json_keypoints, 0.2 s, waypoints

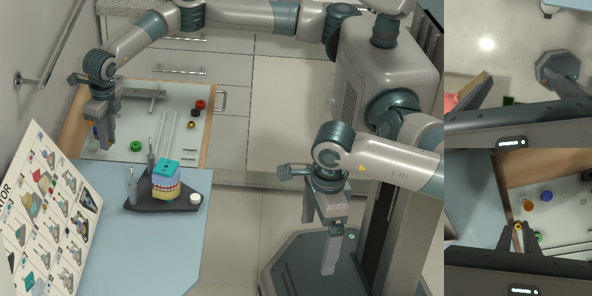R 747 -146 43, 0 0 -100, -59 -81 0, 22. L 355 487 254, 0 0 -100, 0 -100 0, 128. Base. Camera 757 1380 1319, -16 -74 -65, -98 19 3
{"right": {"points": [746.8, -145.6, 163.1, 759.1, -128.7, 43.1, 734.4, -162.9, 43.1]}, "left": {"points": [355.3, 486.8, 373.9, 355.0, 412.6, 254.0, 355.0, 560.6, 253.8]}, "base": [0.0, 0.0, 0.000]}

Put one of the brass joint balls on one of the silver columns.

{"right": {"points": [718.2, -114.9, 216.2, 723.8, -106.6, 96.2, 711.8, -123.1, 96.2]}, "left": {"points": [354.8, 487.0, 373.8, 354.7, 412.8, 253.9, 354.7, 560.8, 253.7]}, "base": [-0.1, 0.1, 0.000]}
